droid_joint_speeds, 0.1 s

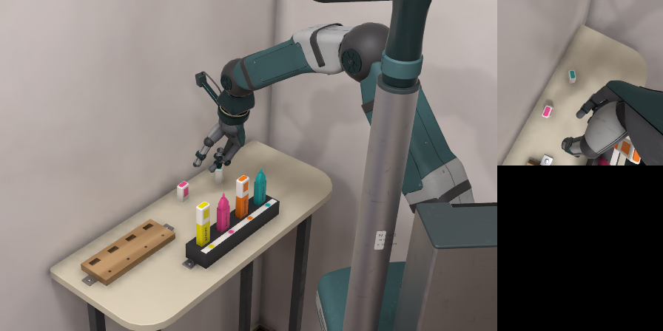R joints -36 33 92 44 96, 520 375 121, -17 61 -77, 49 -62 -61, 24, tips 15 20 125, 15 74 126, 6 44 74. Torso joints 574. Base. Camera -905 455 1083, 82 -10 -56, -10 -99 3

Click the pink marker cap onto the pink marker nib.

[-0.08, 0.26, -0.37, 0.33, 1.36, 0.75, 0.000, 0.000, 0.000, 0.000, 0.000, 0.000, 0.000, 0.000, 0.000, 0.000, 0.000, 0.000, 0.00]
